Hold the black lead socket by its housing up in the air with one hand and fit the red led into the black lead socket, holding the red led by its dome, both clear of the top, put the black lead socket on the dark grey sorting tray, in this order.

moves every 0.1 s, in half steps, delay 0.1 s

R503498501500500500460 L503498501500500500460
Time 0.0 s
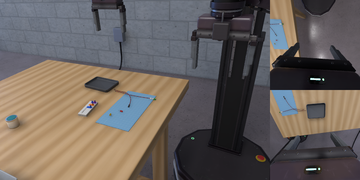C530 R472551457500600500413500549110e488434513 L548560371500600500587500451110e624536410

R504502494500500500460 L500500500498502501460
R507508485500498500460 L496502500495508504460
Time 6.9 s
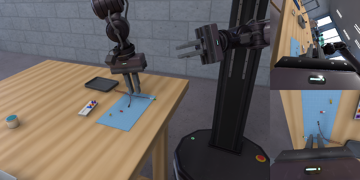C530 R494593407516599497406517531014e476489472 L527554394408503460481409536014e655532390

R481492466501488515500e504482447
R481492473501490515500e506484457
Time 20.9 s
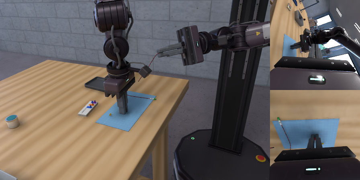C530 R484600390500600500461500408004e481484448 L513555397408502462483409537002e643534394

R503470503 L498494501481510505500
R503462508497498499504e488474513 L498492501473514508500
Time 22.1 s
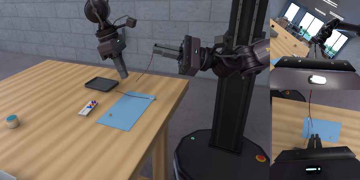C530 R487576407531594488478495403004e472471478 L509551397404472507520452585002e637526380

R513466523490486480500 L499492503467518510500
R513468519490486480500 L499494503467518510500
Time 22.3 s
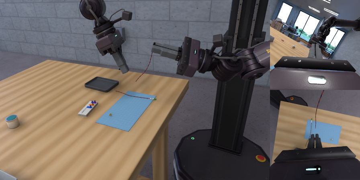C530 R488573410539591487483493402004e472471482 L509550398406470516527463589002e635524378

R516468515490488480500 L499494503467518510500
R518468513490488480500 L500494504467518510500
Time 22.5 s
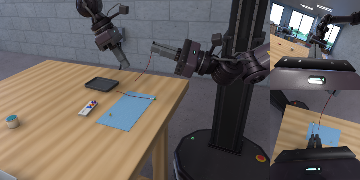C530 R489569412547587485487490401004e472470485 L508550398409469527534476591002e632522376

R519468512492486479500 L499494503469518509500
R522466507490486480500 L501496502469518509500
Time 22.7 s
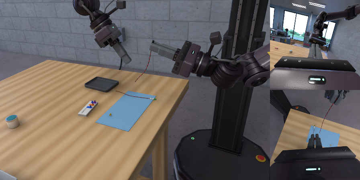C530 R491566413554583485491488401004e472470487 L508549398412470537541489590002e629519374

R524466502490488480500 L501496502467516510500
R526466501490488480500 L500496504467516510500
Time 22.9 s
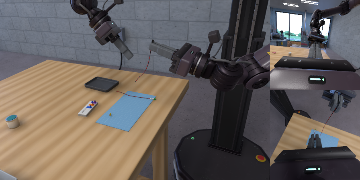C530 R493562414561578485495484401004e472469487 L508549398416472546548501588002e627517372

R527464498490486478500 L499496503467518510500
R530462495490486478500 L501498502469518509500
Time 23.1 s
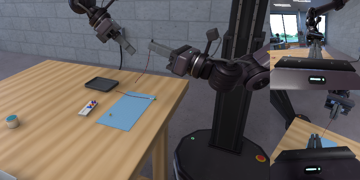C530 R495559413566574485498482402004e472469487 L507549399419474552551511585002e624515371

R533462490490488480500e495494476 L501498502469518509500
R536460489490488480500 L501496502467518510500
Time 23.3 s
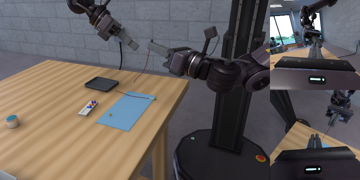C530 R499554413574566486502477403004e472469486 L507549399425479563558526578002e620512370

R539458485490488480500 L501498502467516510500
R541456485492488479500 L501498502467516510500
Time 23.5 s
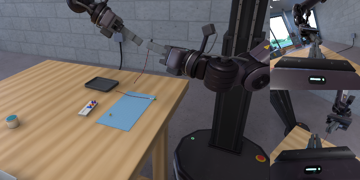C530 R502550411580559487504473404004e472468484 L506549399430485570561537569002e617509369

R544454481492486479500 L501498502467518510500
R545454477490486480500 L503498501469518509500
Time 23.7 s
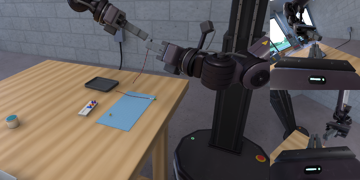C530 R507545409585552490507470405004e472468482 L506549399435492576564548560002e614506368

R540462477491490482500 L502498499473514508500
R531472480493492486500 L502498499479512506500
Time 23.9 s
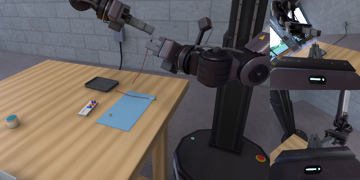C530 R511540406589546492510466407004e472468478 L506549399441498580566556550002e611503368

R515490484 L503498501486506503500
R500506487499498496500 L503498503494502502500
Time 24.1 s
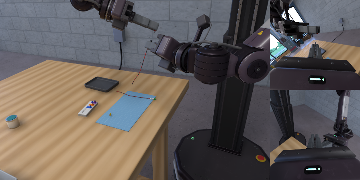C530 R514538404591541494510463408004e472468476 L506549398444503583567561543002e608500368

R497512492
R496510495
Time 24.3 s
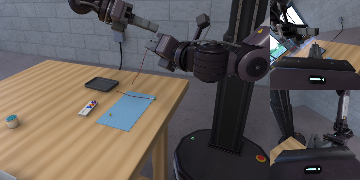C530 R513539403591540494510463408004e472469473 L506549398444504583566562542002e608499368

R499506498
hold
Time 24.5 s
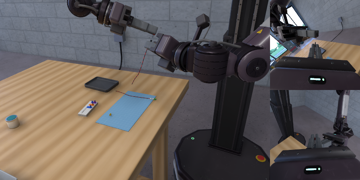C530 R512541402592540494510463408004e472469471 L506549398444504583566562542002e608500368

hold
hold
hold
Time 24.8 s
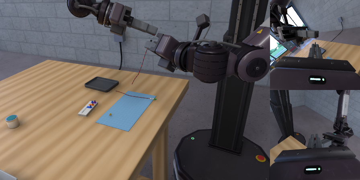C530 R512541402591540494510463408004e472469471 L506549398444504583566562542002e608500368

hold
L505496502
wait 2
